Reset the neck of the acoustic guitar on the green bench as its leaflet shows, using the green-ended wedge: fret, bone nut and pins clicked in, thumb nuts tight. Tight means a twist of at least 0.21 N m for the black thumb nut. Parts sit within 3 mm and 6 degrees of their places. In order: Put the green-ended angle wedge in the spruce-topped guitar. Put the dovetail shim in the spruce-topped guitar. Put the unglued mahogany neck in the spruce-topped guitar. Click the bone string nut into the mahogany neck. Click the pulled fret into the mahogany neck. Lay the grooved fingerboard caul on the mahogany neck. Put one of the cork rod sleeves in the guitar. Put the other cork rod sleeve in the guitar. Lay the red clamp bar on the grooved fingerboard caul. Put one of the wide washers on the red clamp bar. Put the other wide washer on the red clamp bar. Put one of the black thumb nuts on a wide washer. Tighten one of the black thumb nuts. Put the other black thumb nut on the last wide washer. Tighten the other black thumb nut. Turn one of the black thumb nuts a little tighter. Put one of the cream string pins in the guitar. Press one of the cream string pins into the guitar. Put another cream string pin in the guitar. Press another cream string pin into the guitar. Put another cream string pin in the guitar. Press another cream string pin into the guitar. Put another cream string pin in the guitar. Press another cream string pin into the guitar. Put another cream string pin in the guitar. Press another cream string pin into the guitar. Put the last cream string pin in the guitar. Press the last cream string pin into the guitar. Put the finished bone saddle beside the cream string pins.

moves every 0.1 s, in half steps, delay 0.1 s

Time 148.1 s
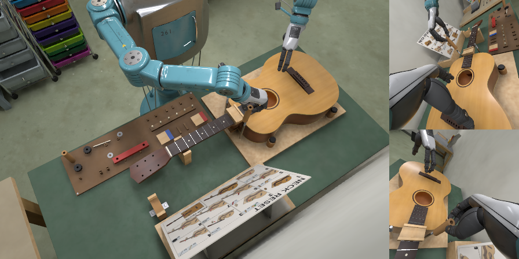C564 R547706372498600505600501506012t515533624i524561626m506559625e456668385 L586715436500600500523500597096t515512623i521394624m504394625e594679529

hold
hold
R500500500
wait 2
R500502500502500498500
R500504500502500496500
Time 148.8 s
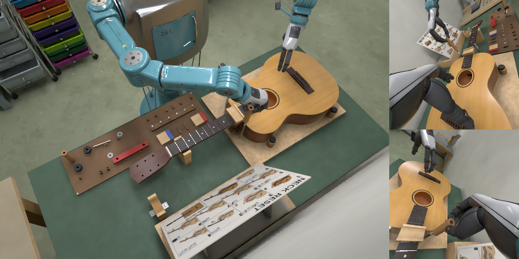C564 R547706372499600505600501506012t515533624i524561626m506559625e456669385 L586715436500600500523500597096t515512623i521394624m504394625e594679529

R498506500502500496500
R498506502500500496500
R498510502
R500516500
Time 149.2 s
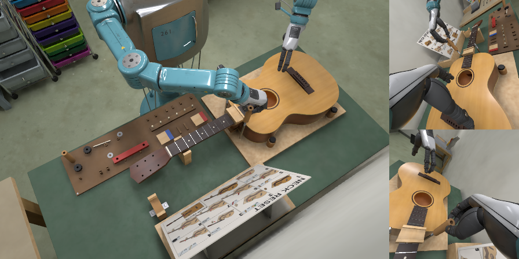C564 R547707372502600506600498506012t515533624i524561626m506559625e454670384 L586715436500600500523500597096t515512623i521394624m504394625e594679529

R500530500502496500500
R500544500502492500500
R500560500500488500500
R502572500500486500500
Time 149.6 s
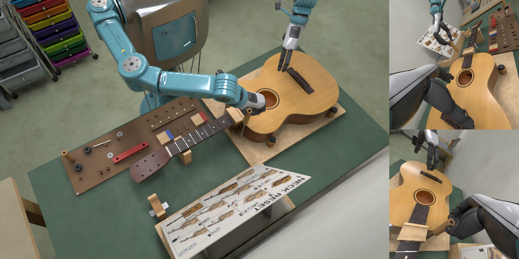C564 R547715372502600507599498510012t515533624i524561626m506559625e454676384 L586715436500600500523500597096t515512623i521394624m504394625e594679529

R500578498500486500500t500510497m500497499
R500578500500486500500e513536511
R500572500500488500500
R500562500498490500500
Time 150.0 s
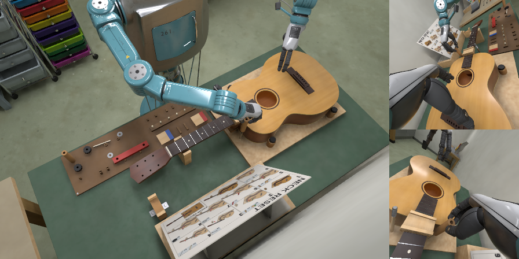C564 R547731372501600507598498520012t514533624i524561626m506560625e457684386 L586715436500600500523500597096t515512623i521394624m504394625e594679529

R500550500
R500536500t500507498i500494498m500498499
R500520500
hold
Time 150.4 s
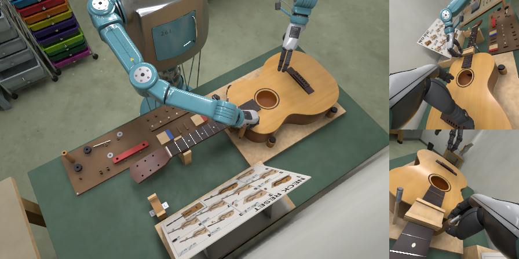C564 R547741372501600507597498523012t514533624i524561626m506560625e458689388 L586715436500600500523500597096t515512623i521394624m504394625e594679529

Rt501507498
hold
Rt501506499i499496499m500498499
Rt500502500i500499500m500499500
R500498500t500499500i500501500m500501500
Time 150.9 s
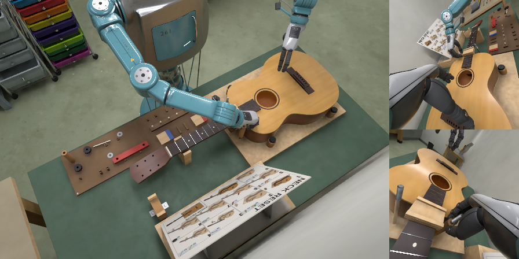C564 R547741372501600507597498523013t513532624i525561626m506560625e458689388 L586715436500600500523500597096t515512623i521394624m504394625e594679529

Ri500501500m500502500
R500496500t500498500i500502500m500502500
R500490500t500498500i500503500m500503500
R500480500t501495500i500506500m500505500
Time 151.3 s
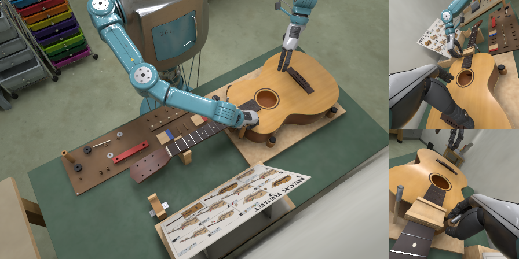C564 R547740372501600507597498523017t513530624i525563626m506562625e458688388 L586715436500600500523500597096t515512623i521394624m504394625e594679529

R498464500t501496500i499505500m500505500
R492448497i499503500
R478432496t501499500
R462426493500502500500e452460468
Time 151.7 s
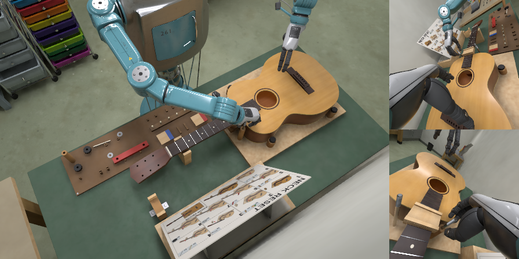C564 R546731372501600507597498523026t514526624i524568626m506567625e455683385 L586715436500600500523500597096t515512623i521394624m504394625e594679529

R431454489e421474458
R405490485500504500500e397496456
R391510484e384510466
R389514484500504500500e385510476
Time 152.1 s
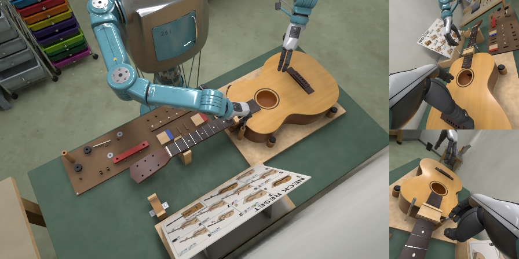C564 R530724370501600505598498521026t515526624i524568626m506567625e434681377 L586715436500600500523500597096t515512623i521394624m504394625e594679529

R389514484e387510486
R389514484500504502500e392508494
R391514482e398506503
R391514482502504502500e399504511
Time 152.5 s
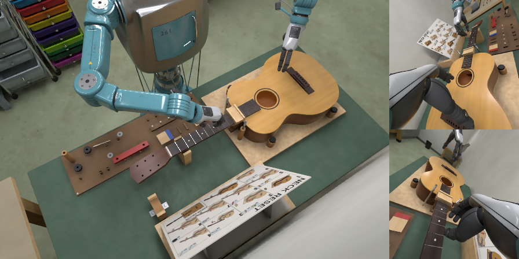C564 R506726366501600504598498518026t515526624i524568626m506567625e411682375 L586715436500600500523500597096t515512623i521394624m504394625e594679529

R391514484e401502517
R389514484500502502500
R389514482498504502500
R391512482
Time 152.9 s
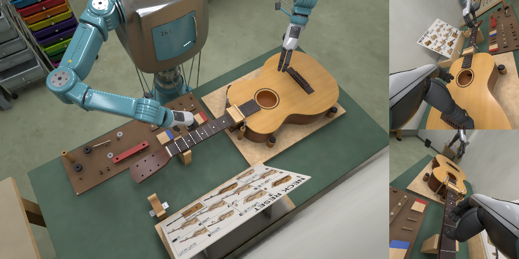C564 R483729363501600504599498516026t515526624i524568626m506567625e390683380 L586715436500600500523500597096t515512623i521394624m504394625e594679529

R393512484500504502500
R393512484
R391512484500504500500
R391512482500504500500
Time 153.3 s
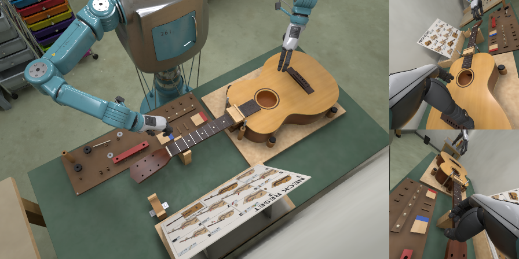C564 R460732360501600503599499513026t515526624i524568626m506567625e373682390 L586715436500600500523500597096t515512623i521394624m504394625e594679529

R391512482500504502500
R391512482500504502500
R391512484498504502500
R391512484t501499500m500501500
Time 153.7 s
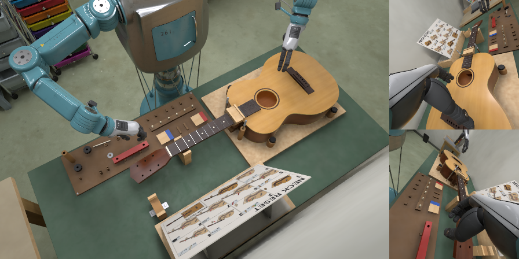C564 R436734356501600503600499510026t515526624i524568626m506567625e361678400 L586715436500600500523500597096t515512623i521394624m504394625e594679529

R391512482500504502500
R391514482500504500500
R391514484500504500500
R391512484498504502500
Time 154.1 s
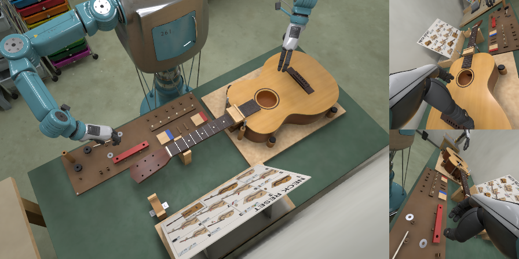C564 R413737353501600502600499507027t515526624i524568626m506568626e355675408 L586715436500600500523500597096t515512623i521394624m504394625e594679529

R391512484498504502500
R393512484500504502500
R395512482500504502500
R401512483
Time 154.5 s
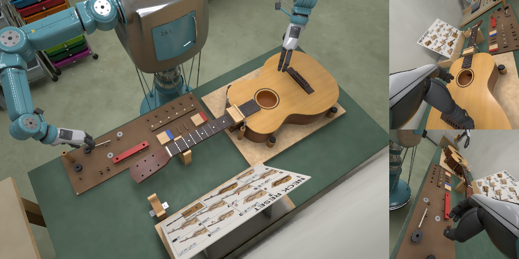C564 R390739350501600501600499504027t515526624i524568626m506568626e353673411 L586715436500600500523500597096t515512623i521394624m504394625e594679529

R421510488500502502500
R444506492500502502500
R472502496
hold
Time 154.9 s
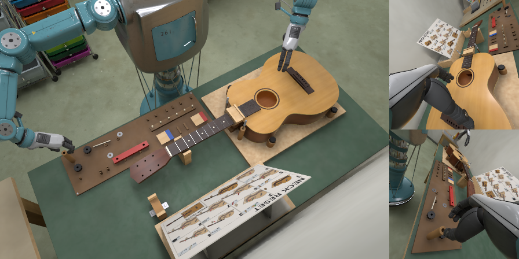C564 R374741347500600501600500503027t515526624i524568626m506568626e354674410 L586715436500600500523500597096t515512623i521394624m504394625e594679529

hold
R494516500498500500500
R488532499
R490538501
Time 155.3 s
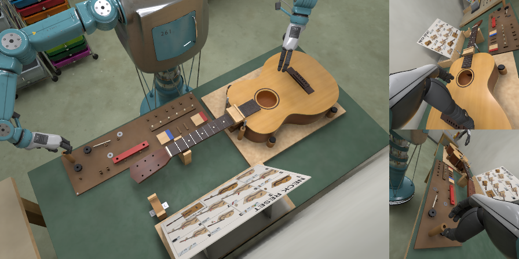C564 R373743347500600500600500503027t515526624i524568626m506568626e354675409 L586715436500600500523500597096t515512623i521394624m504394625e594679529

R494532502t500503500i500496500m500497500
R498520500t500505500i500494500m500495500
R500512500i500494500m500495500
Rt500505500i500493500m500495500
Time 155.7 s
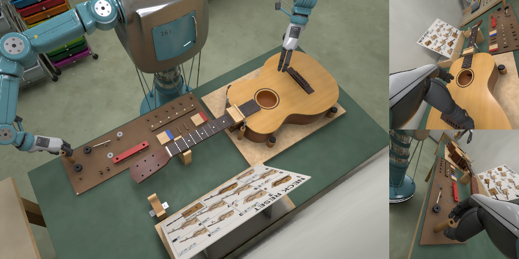C564 R372749347500600500600500503021t516529624i524564626m506565626e355676408 L586715436500600500523500597096t515512623i521394624m504394625e594679529

Rt500504500i500494500m500495500
Rt500504500m500495500
Rt500501499m500499499
Rt500506498i499496498m500498498
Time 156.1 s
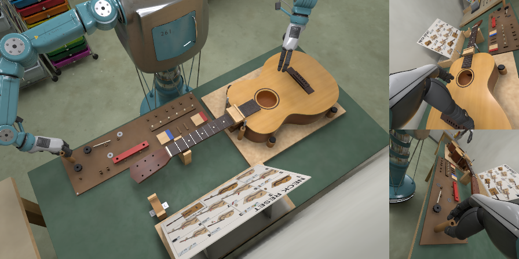C564 R372749348500600500600500503014t515530625i524559626m506561626e355676408 L586715436500600500523500597096t515512623i521394624m504394625e594679529

R500498500t501510497i499494498m500497498
R500490500t501514496i499494497m500495498
R500480500
R500470500t501512497i498493498m500495498
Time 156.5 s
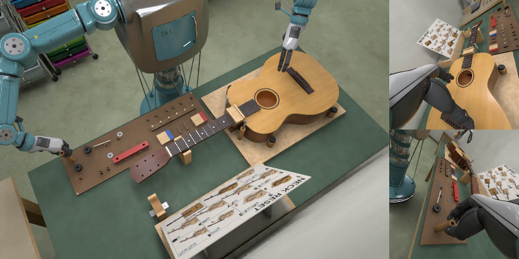C564 R372748347500600500600500503012t515532624i524558626m506561625e355676409 L586715436500600500523500597096t515512623i521394624m504394625e594679529

R500462500
R500464500t501511497
R500470500
R500484500
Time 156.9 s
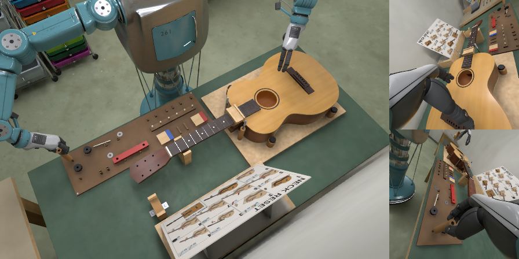C564 R372741347500600500600500503012t515532624i524558626m506561625e354674410 L586715436500600500523500597096t515512623i521394624m504394625e594679529

hold
hold
R524494508
R547490515500498500500
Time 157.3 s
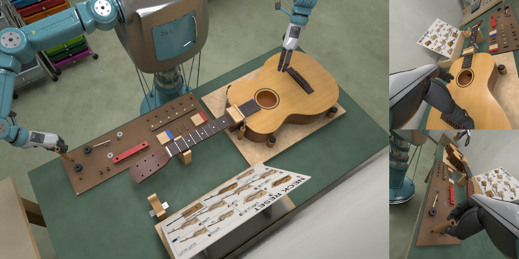C564 R373739348500600500600500503012t515532624i524558626m506561625e353673411 L586715436500600500523500597096t515512623i521394624m504394625e594679529

R571484523500496502500
R588480528500496502500
R598476533500494500500
R600476533500494498500
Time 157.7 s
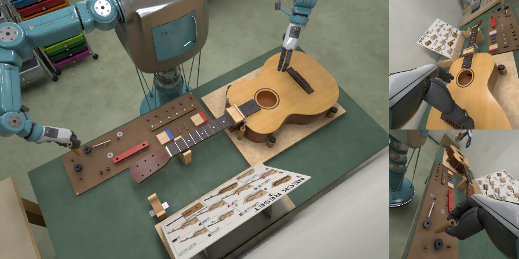C564 R389736353499600500600501505012t515532624i524558626m506561625e351670415 L586715436500600500523500597096t515512623i521394624m504394625e594679529

R602476533500494500500
R602478533500494500500
R602478533500494500500
R600476533500494498500
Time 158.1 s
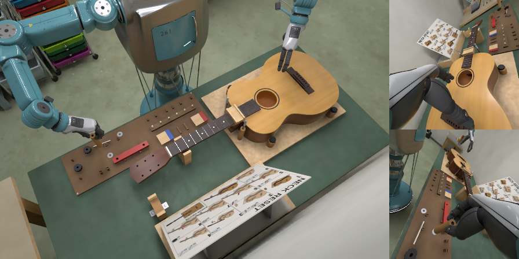C564 R410731360498600499599502510012t515532624i524558626m506561625e352671413 L586715436500600500523500597096t515512623i521394624m504394625e594679529

R602476533500494498500
R602476533500494500500
R602476533500494500500
R600476533
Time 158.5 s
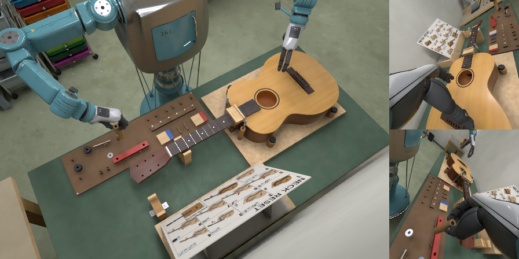C564 R432726367497600499599503514012t515532624i524558626m506561625e357675405 L586715436500600500523500597096t515512623i521394624m504394625e594679529

R600478533500496500500
R602478533500494500500e559524440
R602476531500494500500
R600476533500494500500
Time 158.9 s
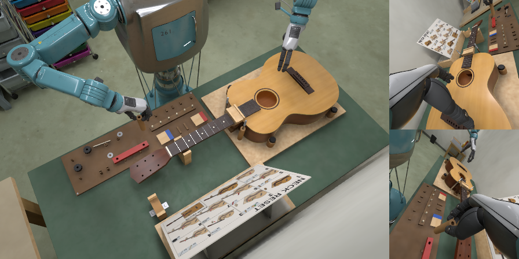C564 R454721374497600499598503518012t515532624i524558626m506561625e369680393 L586715436500600500523500597096t515512623i521394624m504394625e594679529

R600478535500494500500
R602478533500494500500
R602476533500494500500
R602476533500494500500e599498459
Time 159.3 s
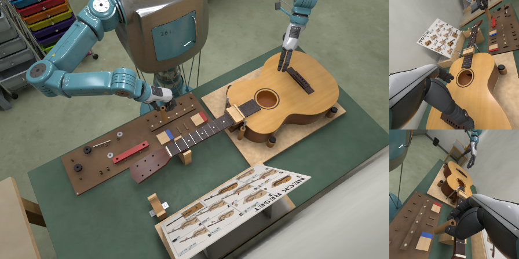C564 R475716380496600499597504522012t515532624i524558626m506561625e388684381 L586715436500600500523500597096t515512623i521394624m504394625e594679529

R600478533500494500500e601490467
R600478533500494500500
R600476533500494500500
R602476533500494500500
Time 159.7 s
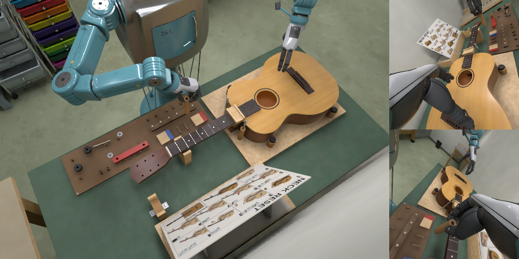C564 R497711388495600499596505527012t515532624i524558626m506561625e411681375 L586715436501600500523500597096t515512623i521394624m504394625e594679529

R602476533498494498500
R600478533498494498500
R596480533500496500500
R590484531500496500500e593480521
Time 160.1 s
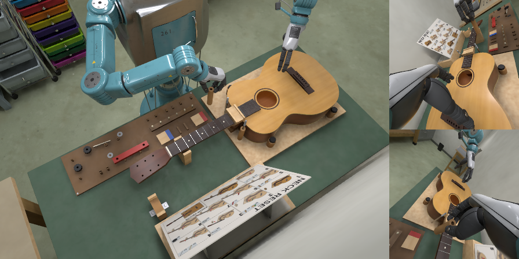C564 R519706394495600498595505531012t515532624i524558626m506561625e434678376 L586715436500600500523499597096t515512623i521394624m504394625e594679529

R569498523e565488519
R541510513498498498500e537500513
R518512505e514502505
hold
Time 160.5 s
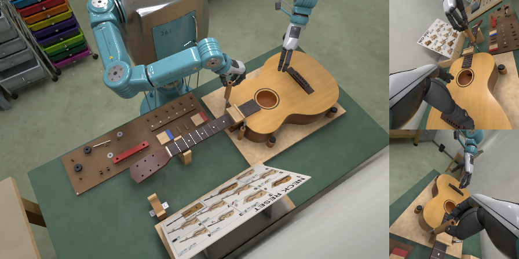C564 R531706399495600498594506533012t515532624i524558626m506561625e444677379 L586715436500600500523500597096t515512623i521394624m504394625e594679529

hold
hold
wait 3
R500502500502498500500
R498504500504498498500
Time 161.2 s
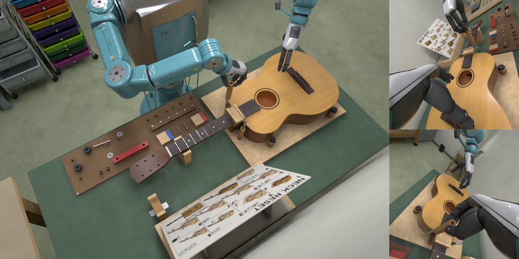C564 R531706399495600498594505533012t515532624i524558626m506561625e444677379 L586715436500600500523500597096t515512623i521394624m504394625e594679529

R498506500504500498500
R498506498504500498500
R500510500
R500516500
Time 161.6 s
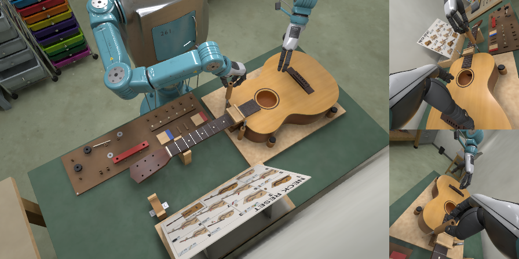C564 R531708399496600501594503534012t515532624i524558626m506561625e443679379 L586715436500600500523500597096t515512623i521394624m504394625e594679529

R500530500500496500500
R500544500500492500500
R500560500500490500500
R500572500500486500500
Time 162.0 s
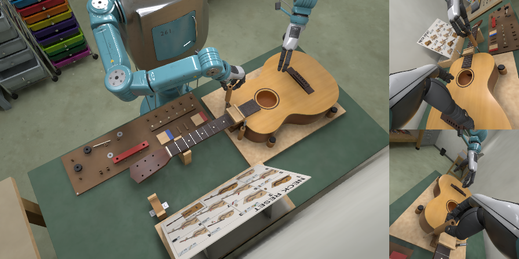C564 R531715399496600501593503537012t515532624i524558626m506561625e443684379 L586715436500600500523500597096t515512623i521394624m504394625e594679529

R500578500500484500500
R500578500500484500500
R500572500500488500500
R500562500500492500500
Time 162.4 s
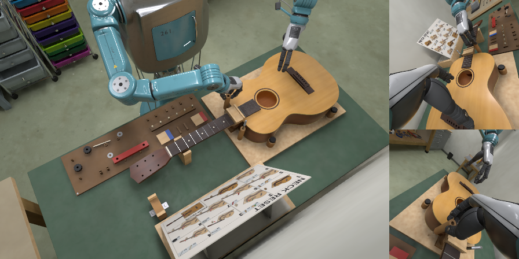C564 R531731399496600501588503547012t515532624i524558626m506561625e443693381 L586715436500600500523500597096t515512623i521394624m504394625e594679529

R500550500e498518504
R500536500
R500520500
hold
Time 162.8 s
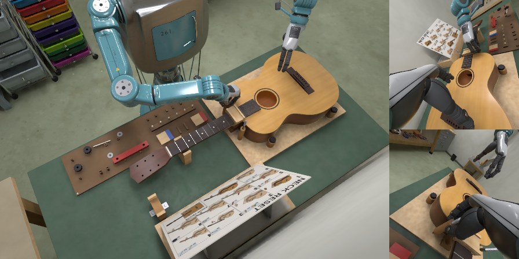C564 R531741399496600501587503549012t515532624i524558626m506561625e442696382 L586715436500600500523500597096t515512623i521394624m504394625e594679529

R500500500
hold
Rt501509498i499495498m500497499
R500498500t500503499i500498499m500499499
R500496500t500499500i500501500m500501500
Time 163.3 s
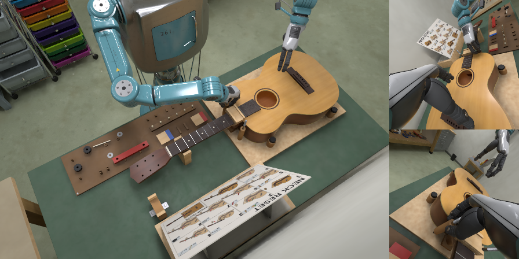C564 R531741399496600501587503549012t515532624i524558626m506561625e442696382 L586715436500600500523500597096t515512623i521394624m504394625e594679529

Rt500499500i500501500m500501500
R500498500t500498500i499502500m500502500
R500492500t500498500i500503500m500503500
R500480500t500494500i500507500m500506500
